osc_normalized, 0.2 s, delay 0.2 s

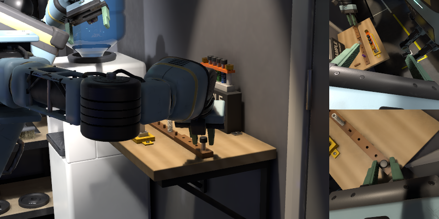R 491 -265 42, 33 51 -80, 84 -54 0, 27. L 341 198 260, -16 -77 -61, -80 47 -38, 110. Camera -46 -1386 443, 35 90 -25, 93 -37 -2

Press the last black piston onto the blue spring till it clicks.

[0.000, 0.000, 0.000, 0.000, 0.000, 0.000, 0.99, 0.000, 0.000, 0.000, 0.000, 0.000, 0.000, -1.00]
